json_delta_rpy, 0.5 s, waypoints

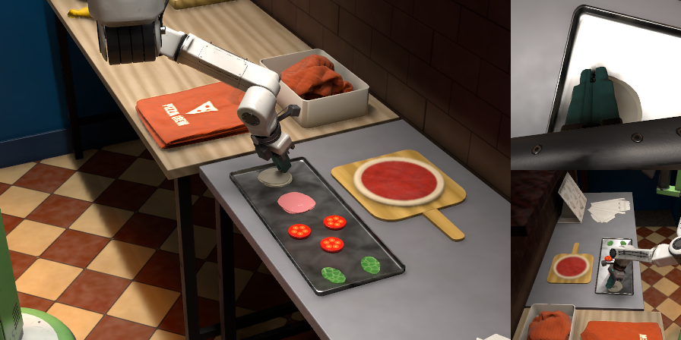R 639 324 27, 30 32 -90, 72 -69 0, 3. Base. Camera 566 -1520 1128, 0 86 -52, 100 -1 -1

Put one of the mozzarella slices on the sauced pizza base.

{"arm": {"position": {"x": 2.8, "y": -1.4, "z": 12.9}, "rotation": {"roll": 0.1, "pitch": -0.2, "yaw": -0.3}, "grip": 0.06}, "base": {"forward": 0.1, "left": 0.1, "turn_left": 0.0}}
